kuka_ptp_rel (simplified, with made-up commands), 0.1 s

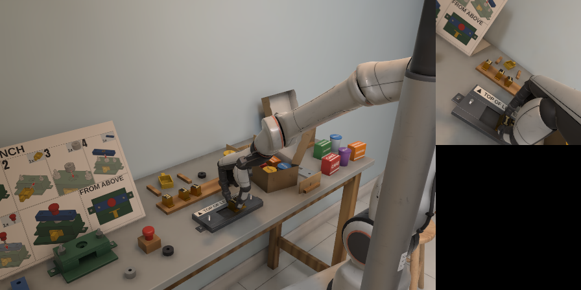R joints -9 -15 141 4 19 -16, 484 98 44, 0 1 -100, 98 21 0, 10, tips 22 43 176, 22 86 179, 9 64 89, -14 61 80, -31 60 72. Torso joints 377. Base. Camera -329 593 649, 80 -44 -41, -48 -88 0

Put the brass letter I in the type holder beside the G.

GRIP(10.9)
SET_thumb({thumb_x 0.0, thumb_y -1.8, thumb_z 0.1})
SET_index({index_x 0.0, index_y 1.6, index_z 0.1})
